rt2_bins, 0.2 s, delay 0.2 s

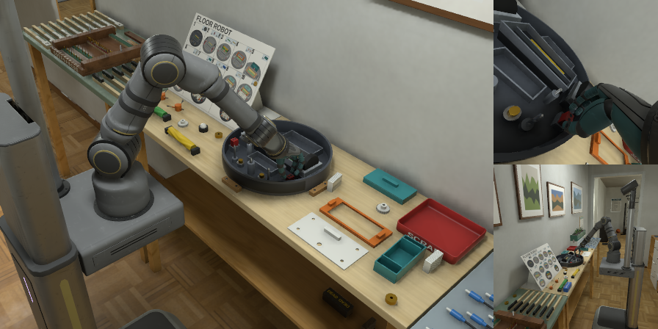R 481 -164 62, 4 -2 -100, 100 -5 4, 23, tips 12 22 104, 18 56 105, 3 57 105. Base. Camera -352 -958 922, 53 61 -59, 76 -65 1

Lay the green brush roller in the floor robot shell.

0 124 169 131 128 128 130 178 128 128 128 128 128 128 128 128 128 128 128 128
